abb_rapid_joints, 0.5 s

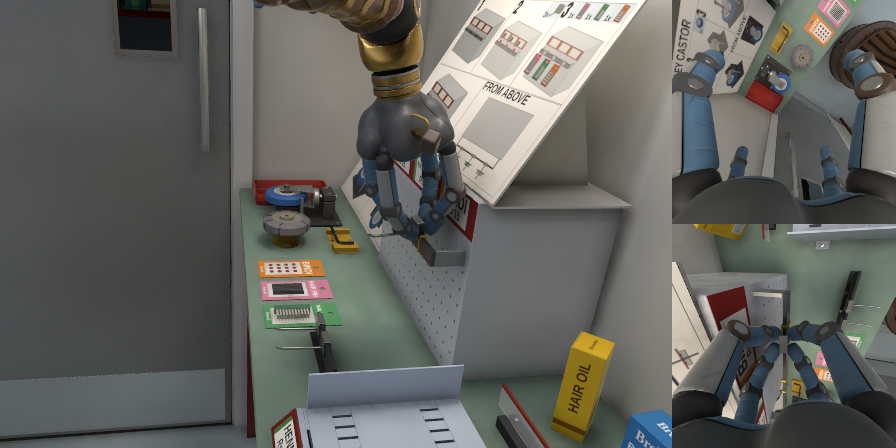R joints 13 87 -98 81 76 -73 -76, 796 72 211, 25 5 -97, -80 57 -18, 19, tips 0 -19 177, 19 0 178, 0 19 177, -19 0 178. L joints 76 104 -79 95 -75 99 -68, 624 537 477, 0 0 -100, 0 -100 0, 195, tips 0 110 179, 110 0 179, 0 -110 179, -110 0 179. Torso joints 421. Base. Camera 670 -653 492, 2 93 -37, 100 1 6
T_ROB_R: MoveAbsJ [13.4,87.4,-98.1,80.6,75.6,-73.5,-75.6], vmax, fine, tool0;
T_ROB_R: g_MoveTo 19.1;
T_ROB_R: Set_thumb [0.0,-19.4,177.3];
T_ROB_R: Set_index [19.0,0.1,177.5];
T_ROB_R: Set_middle [0.2,19.3,177.0];
T_ROB_R: Set_ring [-19.1,-0.2,177.7];
T_ROB_L: MoveAbsJ [75.7,103.5,-79.2,95.4,-75.5,99.0,-67.8], vmax, fine, tool0;
T_ROB_L: g_MoveTo 195.4;
T_ROB_L: Set_thumb [0.0,109.8,178.8];
T_ROB_L: Set_index [109.8,0.0,178.8];
T_ROB_L: Set_middle [0.0,-109.8,178.8];
T_ROB_L: Set_ring [-109.9,0.0,178.8];
Set_torso [420.6];
Set_base [0.0,0.0,0.0];

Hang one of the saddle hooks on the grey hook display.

T_ROB_R: MoveAbsJ [13.3,87.2,-98.2,80.3,75.4,-73.3,-75.7], vmax, fine, tool0;
T_ROB_R: g_MoveTo 16.1;
T_ROB_R: Set_thumb [0.0,-18.3,176.7];
T_ROB_R: Set_index [16.8,-2.7,176.4];
T_ROB_R: Set_middle [-2.7,17.2,177.0];
T_ROB_R: Set_ring [-17.2,2.6,176.8];
T_ROB_L: MoveAbsJ [75.6,103.5,-79.2,95.4,-75.5,99.1,-67.8], vmax, fine, tool0;
Set_base [-0.1,0.2,0.0];
